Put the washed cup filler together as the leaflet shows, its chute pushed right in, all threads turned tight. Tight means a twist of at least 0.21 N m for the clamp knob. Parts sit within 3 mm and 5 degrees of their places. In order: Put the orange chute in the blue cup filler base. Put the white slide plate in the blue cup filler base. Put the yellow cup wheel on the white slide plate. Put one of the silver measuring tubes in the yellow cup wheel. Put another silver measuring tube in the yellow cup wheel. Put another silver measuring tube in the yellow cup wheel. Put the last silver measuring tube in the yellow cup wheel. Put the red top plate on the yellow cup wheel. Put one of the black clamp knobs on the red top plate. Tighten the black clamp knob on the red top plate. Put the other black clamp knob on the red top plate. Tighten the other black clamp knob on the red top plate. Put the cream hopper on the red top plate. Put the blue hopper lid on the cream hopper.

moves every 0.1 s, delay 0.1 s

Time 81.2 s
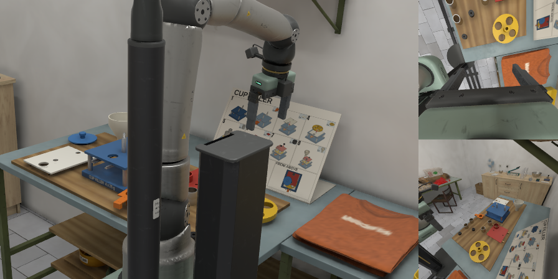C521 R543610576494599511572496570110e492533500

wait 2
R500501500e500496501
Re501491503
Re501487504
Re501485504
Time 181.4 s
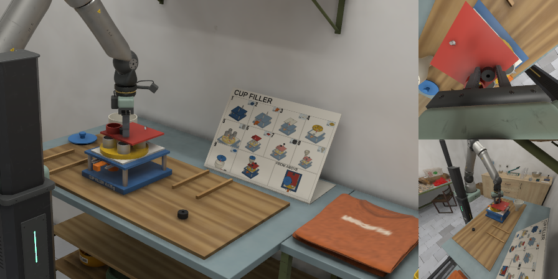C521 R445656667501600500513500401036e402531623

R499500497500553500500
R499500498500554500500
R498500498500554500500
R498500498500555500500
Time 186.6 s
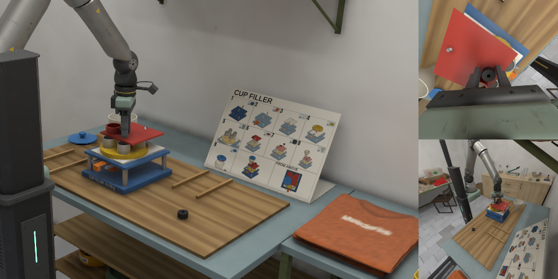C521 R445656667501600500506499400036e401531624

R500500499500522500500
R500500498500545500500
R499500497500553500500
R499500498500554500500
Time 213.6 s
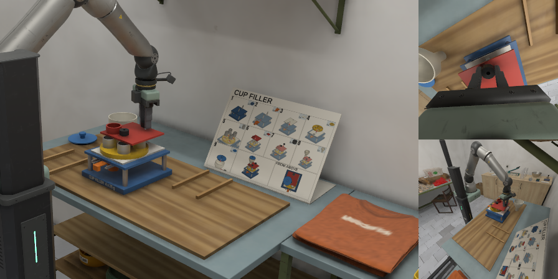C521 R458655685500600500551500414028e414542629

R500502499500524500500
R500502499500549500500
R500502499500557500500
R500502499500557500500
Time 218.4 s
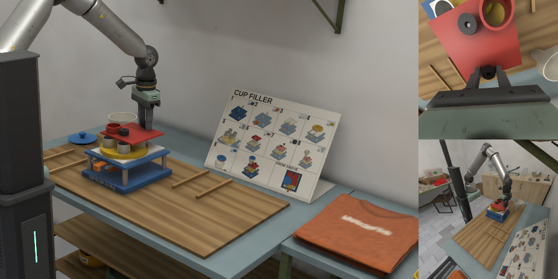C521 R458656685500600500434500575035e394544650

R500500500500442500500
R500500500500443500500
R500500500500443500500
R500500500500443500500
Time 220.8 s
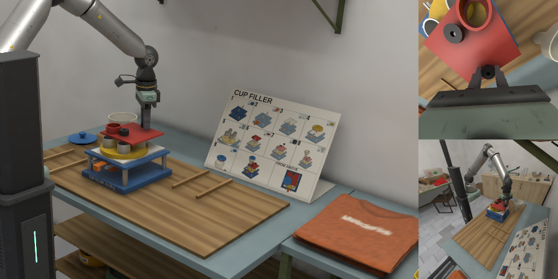C521 R458656685500600500480500598028e392545652

R499500499500558500500
R500500499500558500500
R500500499500558500500
R499500499500558500500
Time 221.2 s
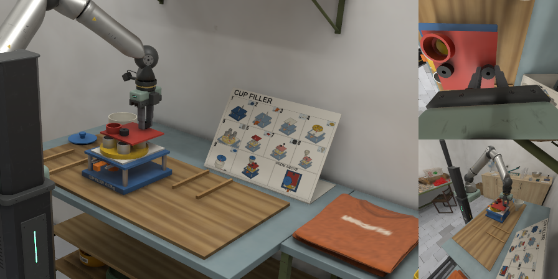C521 R458656685500600500564500577028e387549659

R499500499500557500500
R500500499500557500500
R500500499500558500500
R500500499500558500500
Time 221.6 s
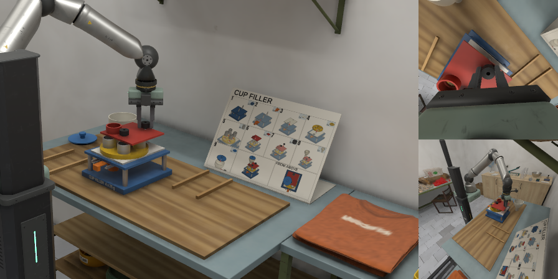C521 R458656685500600500600500499028e381554665

R500500499500558500500
R500500499500553500500e489517514
R500500499500532500500
R500500499500511500500
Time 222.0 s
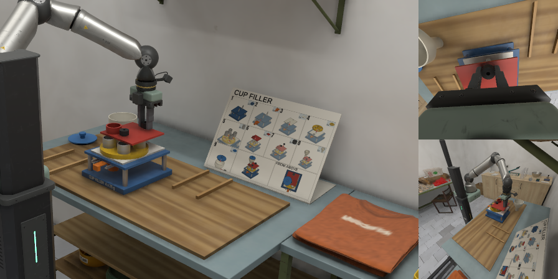C521 R458656685500600500568500427028e376561671

hold
hold
R500500499500475500510
R499500499500450500507
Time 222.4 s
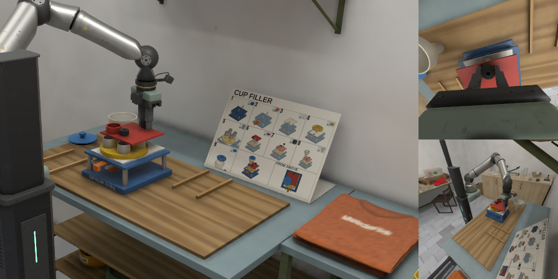C521 R458656685500600500569500428028e376562672

R499500499500443500500
R500500500500442500500
R500500500500442500500
R500499500500442500500
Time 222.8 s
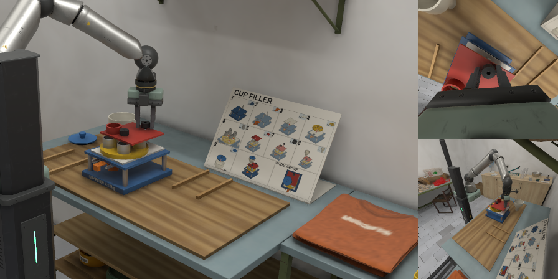C521 R458656685500600500600500507035e380556667

R500499500500442500500
R500500500500443500500
R500500500500443500500
R500500500500442500500
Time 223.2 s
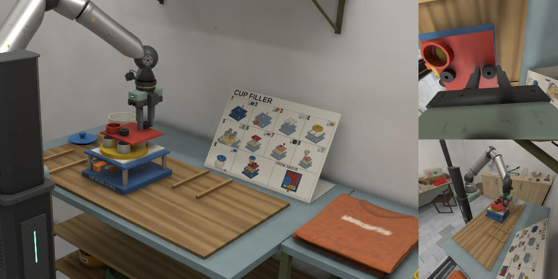C521 R458656685500600500557500582035e386550660

R500500500500443500500
R500500500500443500500
R500500500500443500500
R500500500500443500500
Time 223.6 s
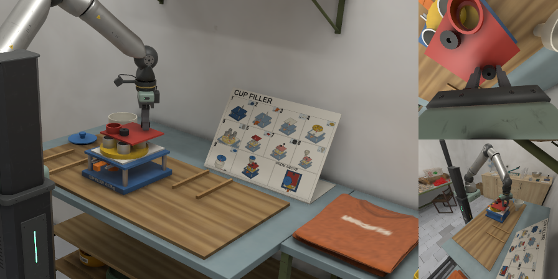C521 R458656685500600500472500596035e391545653

R500500500500443501500
R500500500500442500500
R501499500500443500500
R500499500500443500500
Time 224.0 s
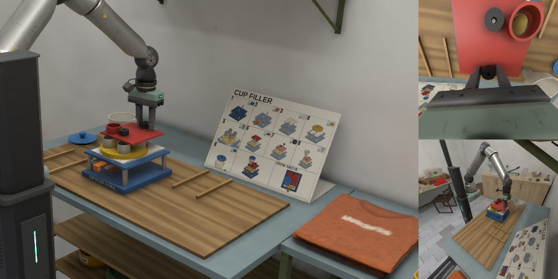C521 R458656685500600500408500539035e398543647

R500500500500443500500
R500500500500443500500
R500500500500442500500
R500500500500442500500
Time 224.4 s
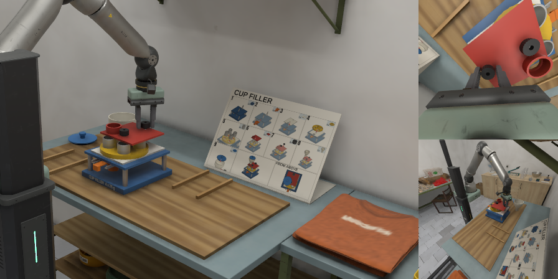C521 R458656685500600500412500453035e403541640

R500500500500443500500
R500500500500447500500
R500500500500468500500
R500500500500493500464
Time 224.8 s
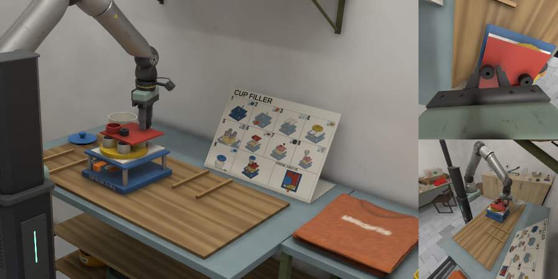C521 R458656685500600500473500404035e409541635

R499501501500523500500
R499501499500547500500
R499501499500557500500
R499501499500559500500
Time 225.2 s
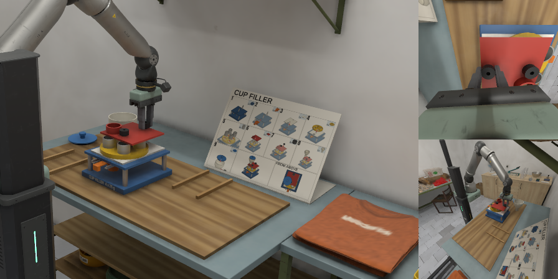C521 R458656685500600500435500424029e407541637

R499501499500559500500
R499501499500559500500
R499501499500559500500
R500501499500559500500
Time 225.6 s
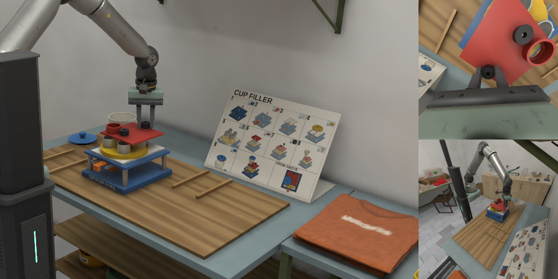C521 R458656685500600500400500503029e401542643

R500501499500558500500
R500501499500558500500
R500501499500558500500
R500501499500559500500
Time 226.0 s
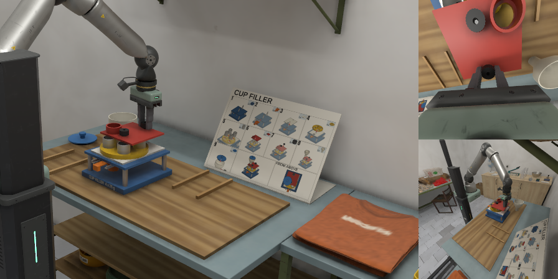C521 R458656685500600500439500579029e395543649

R500501499500559500500
R500501499500558500500
R500501499500558500500
R500501499500559500500
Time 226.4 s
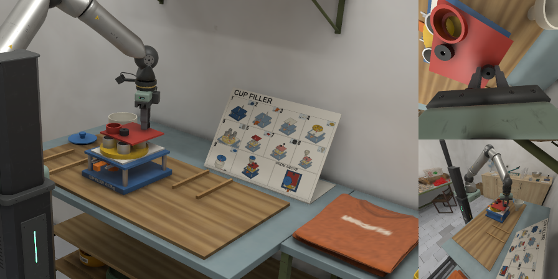C521 R458656685500600500524500597029e390547655

R500501499500558500500
R500501499500558500500
R500501498500558500500e485515518
R500501498500558500500
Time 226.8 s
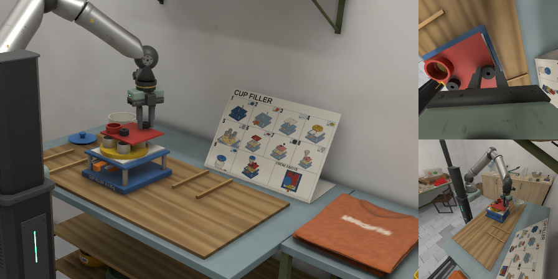C521 R458656686500600501590500543029e384551662

R500501498499559500500
R500501498499559500500
R499501498499558500500
R499501498499554500500
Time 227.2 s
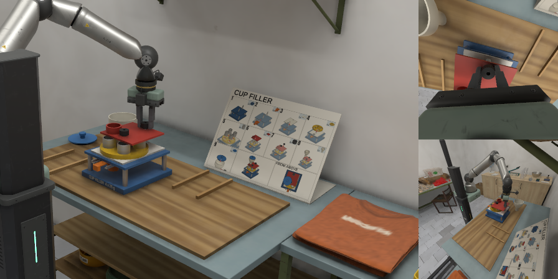C521 R458656686500600500590500457029e378558669

R499500499500534500500
hold
hold
hold
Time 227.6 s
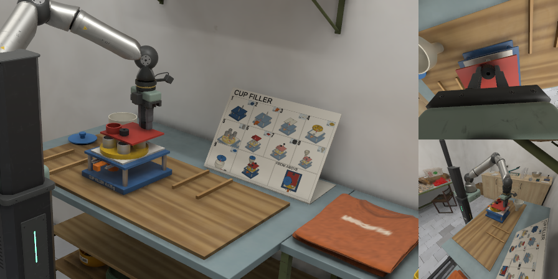C521 R458656685501600500565500424029e376562672

R500500500
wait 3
R499500499500476500510
R499500499500451500507
R499500499499443500500
R500500500499442500500
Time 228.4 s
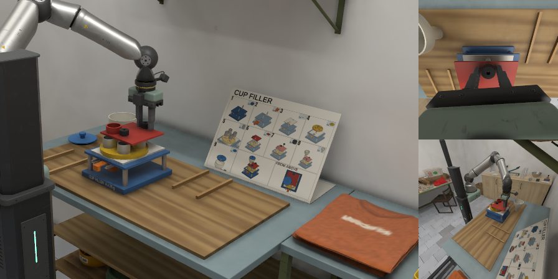C521 R458656685501600500588500453036e378559670

R500500500500442500500
R500500500500443501500
R500500500500443501500
R500500500500442500500
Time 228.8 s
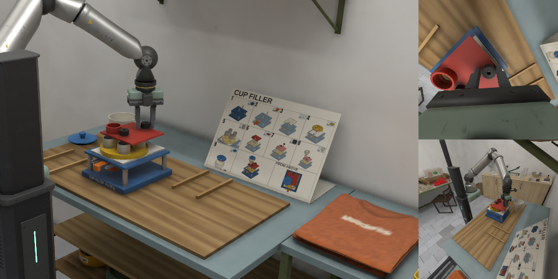C521 R458657685500600500592500539036e383552663

R500499500500442500500
R500499500500443500500
R501500500500443500500
R500500500500442500500
